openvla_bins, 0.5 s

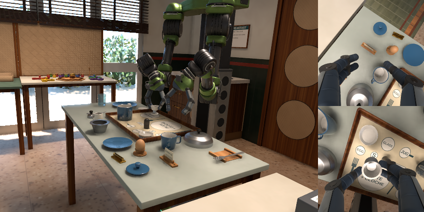R -20 0 1307, -5 97 23, -87 -16 47, 35, tips 0 -26 145, 12 25 147, -12 26 147. L 74 14 1027, -25 95 -16, -87 -15 47, 56, tips 0 37 145, 12 -36 146, -12 -36 146. Base. Camera 448, 5 -97 -23

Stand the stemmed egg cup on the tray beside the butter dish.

144 185 115 129 108 124 41 128 128 128 128 128 128 128 128 128 128 128 128 128 128 128 115 128 128 128 128 128 128 128 128 128 128 128 128
